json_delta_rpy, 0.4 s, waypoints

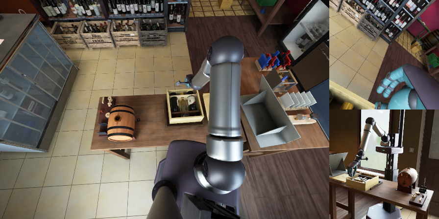R 616 155 127, 8 -1 -100, 96 27 8, 13, tips 15 33 125, 24 60 125, 7 61 125, -10 40 66, -21 39 59. Base. Camera 0 171 940, 42 11 -90, 25 -97 0

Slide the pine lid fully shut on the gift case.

{"arm": {"position": {"x": 1.9, "y": 0.1, "z": -1.3}, "rotation": {"roll": 0.0, "pitch": 0.2, "yaw": 0.0}, "grip": 0.14, "thumb": {"thumb_x": 0.0, "thumb_y": 0.4, "thumb_z": 0.1}, "index": {"index_x": 0.0, "index_y": 0.1, "index_z": 0.0}, "middle": {"middle_x": 0.0, "middle_y": 0.1, "middle_z": 0.0}, "ring": {"ring_x": 0.0, "ring_y": 0.1, "ring_z": -0.6}, "little": {"little_x": 0.1, "little_y": 0.0, "little_z": -0.5}}, "base": {"forward": 73.7, "left": 1.1, "turn_left": -0.2}}
